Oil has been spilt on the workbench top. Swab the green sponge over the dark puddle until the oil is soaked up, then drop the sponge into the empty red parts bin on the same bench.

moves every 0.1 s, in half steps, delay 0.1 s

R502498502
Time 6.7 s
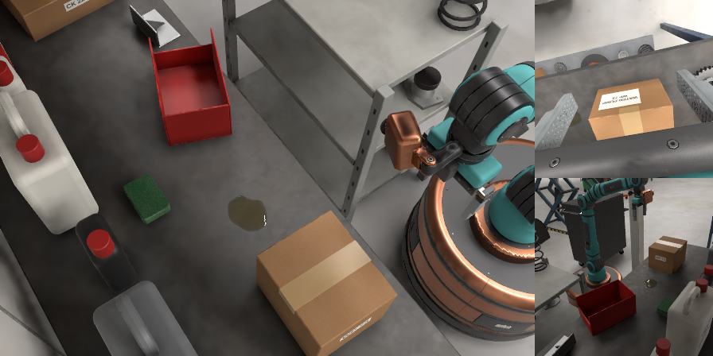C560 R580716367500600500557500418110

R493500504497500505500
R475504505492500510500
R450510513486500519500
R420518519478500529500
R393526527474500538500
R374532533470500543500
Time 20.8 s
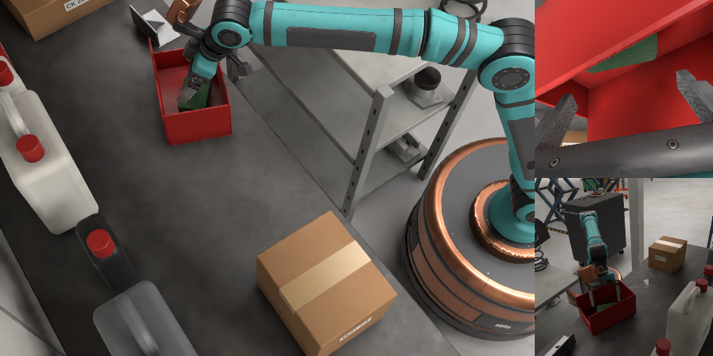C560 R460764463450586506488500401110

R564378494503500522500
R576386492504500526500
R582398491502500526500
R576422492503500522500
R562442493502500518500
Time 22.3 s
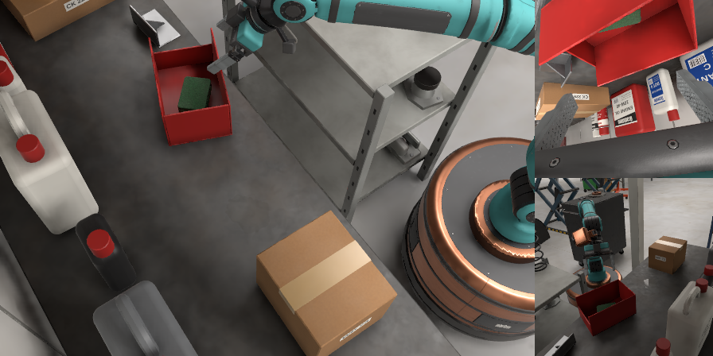C560 R479736461432573508488500401110

hold
hold
hold
hold
hold
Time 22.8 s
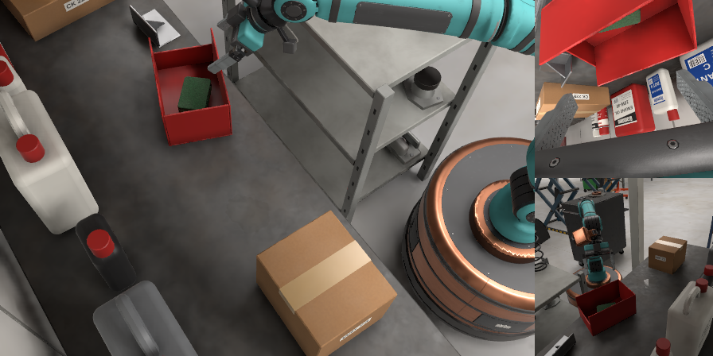C560 R479735461432573508488500401110

hold
hold
hold
hold
hold
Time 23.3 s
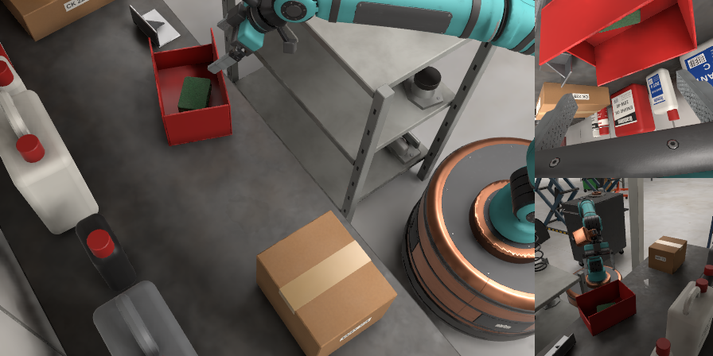C560 R479735461432573508488500401110

hold
hold
hold
hold
hold
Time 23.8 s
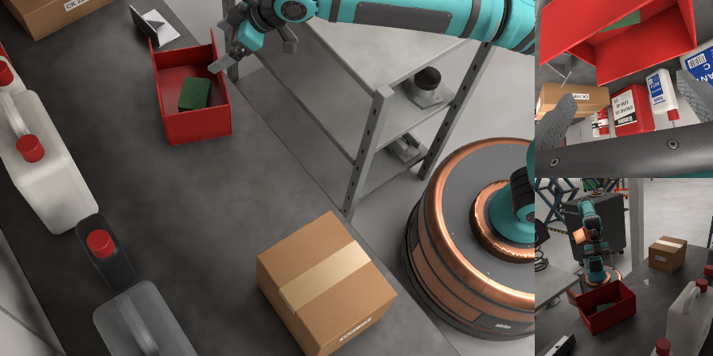C560 R479735461432573508488500401110

done
